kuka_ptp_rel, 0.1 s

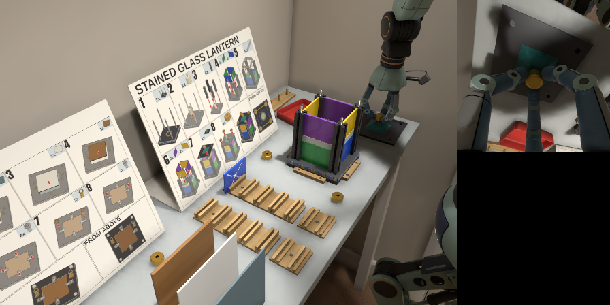R joints 46 20 128 17 26 -133, 235 -274 827, 0 0 -100, 30 95 0, 24, tips 0 -18 147, 18 10 147, -18 11 147. Torso joints 216. Base. Camera 158 774 1396, 39 -71 -58, -89 -46 -3

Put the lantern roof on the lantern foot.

GRIP(18.2)
SET_thumb({thumb_x 0.0, thumb_y -2.4, thumb_z 0.1})
SET_index({index_x -1.7, index_y -0.4, index_z 0.0})
SET_middle({middle_x 1.2, middle_y -1.1, middle_z 0.0})
